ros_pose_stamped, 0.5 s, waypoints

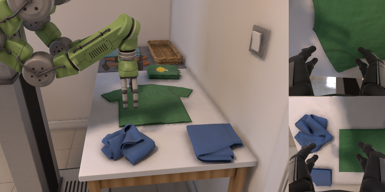R 346 -167 924, 0 0 -100, 0 100 0, 109, tips 18 -62 147, 18 63 147, -18 63 147, -18 -63 147. L 348 158 848, 0 0 -100, 3 -100 0, 109, tips 18 62 147, 18 -62 147, -18 -62 147, -18 62 147. Base. Camera 308 -978 1336, 10 89 -45, 99 -12 -1
right_pose: {position: {x: 0.3464, y: -0.1671, z: 0.9237}, orientation: {x: 0.000, y: -1.000, z: 0.000, w: 0.001}}
right_gripper: {position: 0.1089}
right_thumb: {thumb_x: 0.0184, thumb_y: -0.0623, thumb_z: 0.1469}
right_index: {index_x: 0.0184, index_y: 0.0626, index_z: 0.1470}
right_middle: {middle_x: -0.0184, middle_y: 0.0626, middle_z: 0.1470}
right_ring: {ring_x: -0.0184, ring_y: -0.0626, ring_z: 0.1470}
left_pose: {position: {x: 0.3478, y: 0.1578, z: 0.8481}, orientation: {x: -1.000, y: -0.017, z: 0.001, w: 0.000}}
left_gripper: {position: 0.1086}
left_thumb: {thumb_x: 0.0184, thumb_y: 0.0623, thumb_z: 0.1468}
left_index: {index_x: 0.0184, index_y: -0.0623, index_z: 0.1469}
left_middle: {middle_x: -0.0184, middle_y: -0.0623, middle_z: 0.1469}
left_ring: {ring_x: -0.0184, ring_y: 0.0623, ring_z: 0.1469}
base: {forward: 0.0000, left: 0.0000, turn_left: 0.000}

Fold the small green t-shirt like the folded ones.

right_pose: {position: {x: 0.3417, y: -0.1564, z: 0.9097}, orientation: {x: 0.000, y: -1.000, z: 0.000, w: 0.000}}
right_gripper: {position: 0.0782}
right_thumb: {thumb_x: 0.0184, thumb_y: -0.0501, thumb_z: 0.1468}
right_index: {index_x: 0.0184, index_y: 0.0417, index_z: 0.1468}
right_middle: {middle_x: -0.0184, middle_y: 0.0417, middle_z: 0.1468}
right_ring: {ring_x: -0.0184, ring_y: -0.0417, ring_z: 0.1468}
left_pose: {position: {x: 0.3309, y: 0.1518, z: 0.8441}, orientation: {x: -0.998, y: -0.063, z: 0.001, w: 0.001}}
left_gripper: {position: 0.0777}
left_thumb: {thumb_x: 0.0184, thumb_y: 0.0495, thumb_z: 0.1470}
left_index: {index_x: 0.0184, index_y: -0.0416, index_z: 0.1469}
left_middle: {middle_x: -0.0184, middle_y: -0.0416, middle_z: 0.1469}
left_ring: {ring_x: -0.0184, ring_y: 0.0416, ring_z: 0.1469}
base: {forward: 0.0000, left: 0.0001, turn_left: 0.000}
